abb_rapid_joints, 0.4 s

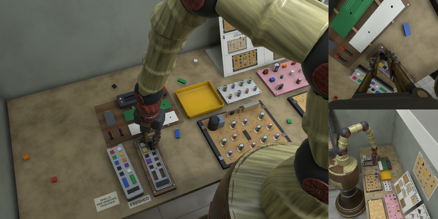R joints 30 21 54 89 0 15 -113, 433 -234 44, 0 0 -100, -99 12 0, 25. Torso joints 273. Base. Camera 290 287 957, 11 -59 -80, -98 -21 2
MoveAbsJ [30.2,21.1,54.1,89.0,0.0,15.4,-113.2], vmax, fine, tool0;
g_MoveTo 24.7;
Set_torso [273.4];
Set_base [0.0,0.0,0.0];

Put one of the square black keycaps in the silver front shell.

MoveAbsJ [30.2,21.5,54.1,88.7,0.0,15.2,-113.2], vmax, fine, tool0;
g_MoveTo 11.7;
Set_base [0.3,-0.1,0.0];
